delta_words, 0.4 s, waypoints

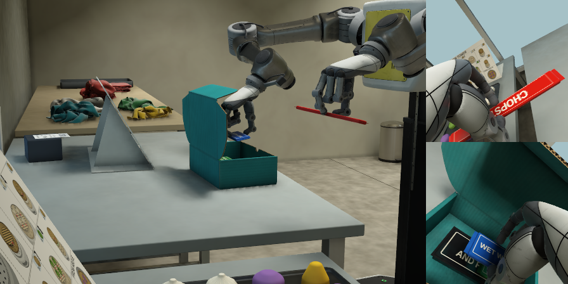R 72 279 1652, 0 100 0, -93 0 -36, 23, tips 15 24 123, 18 77 124, 7 48 68, -11 46 60. L 248 161 1210, -24 97 -9, 82 26 51, 8, tips 17 -34 122, 18 -68 123, 7 -48 68, -11 -47 60. Base. Camera 1182, 0 18 98, 100 0 0

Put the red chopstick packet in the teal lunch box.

R right 20 near 42 ccw 1 close 15t497512497i501486494m500500500r500499500 L right 0 tipaway 0 close 8t501489497i501510496m500500500r500501501 B500500500
